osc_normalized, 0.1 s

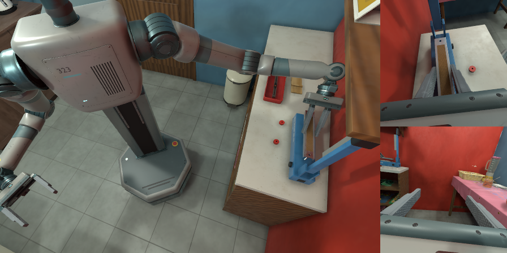R 324 -402 78, 74 67 -7, 67 -74 0, 128. L 404 769 109, 54 -42 -73, -61 -80 1, 39. Base. Camera 648 173 841, -53 12 -84, 31 95 -6

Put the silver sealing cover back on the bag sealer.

[0.000, 0.000, 0.000, 0.000, 0.000, 0.000, -1.00, 0.000, 0.000, 0.000, 0.000, 0.000, 0.000, 0.54, 0.000, 0.000, 0.000]
